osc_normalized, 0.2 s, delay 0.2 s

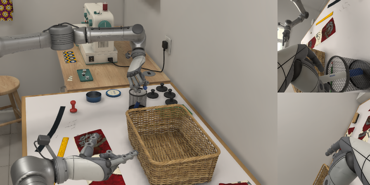R 525 -404 264, 70 71 5, 71 -69 -16, 73, tips 9 -10 133, 17 112 134, 6 47 80, -11 43 73. L 789 188 112, 36 -39 -85, 73 68 0, 18, tips 16 -27 122, 18 -74 123, 7 -47 80, -11 -43 71. Camera 342 -1185 820, 27 85 -45, 96 -28 4

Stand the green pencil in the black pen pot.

[0.037, 0.042, 0.003, -0.020, 0.029, -0.021, -0.29, 0.003, 0.027, 0.006, -0.007, -0.048, 0.013, 0.000, 0.000, 0.000, 0.000, 0.000, 0.000, -0.011, 0.009, 0.042, 0.000, 0.000, 0.000, 0.60, -0.004, 0.022, 0.000, -0.003, -0.024, 0.000, 0.000, 0.000, 0.000, 0.000, 0.000, 0.000]
